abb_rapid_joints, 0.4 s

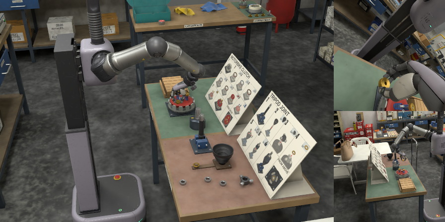R joints 123 21 24 88 -14 -74 -140, 426 -126 137, -1 -1 -100, -90 44 0, 18, tips 12 24 104, 19 55 105, 5 54 105, -9 36 47. Torso joints 798. Base. Camera 97 -1825 1123, 13 85 -52, 99 -17 -2
MoveAbsJ [122.9,21.3,23.9,87.5,-13.7,-74.5,-140.0], vmax, fine, tool0;
g_MoveTo 17.6;
Set_thumb [12.1,24.3,104.4];
Set_index [19.4,55.0,105.4];
Set_middle [4.6,54.0,105.2];
Set_ring [-9.0,35.6,47.0];
Set_torso [797.9];
Set_base [0.0,0.0,0.0];

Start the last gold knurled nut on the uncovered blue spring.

MoveAbsJ [111.5,3.7,33.2,69.0,-13.6,-82.0,-141.8], vmax, fine, tool0;
g_MoveTo 2.9;
Set_thumb [13.7,42.3,98.4];
Set_index [18.1,44.8,102.5];
Set_middle [4.6,45.4,102.2];
Set_ring [-8.5,35.2,47.4];
Set_base [0.0,0.2,0.0];
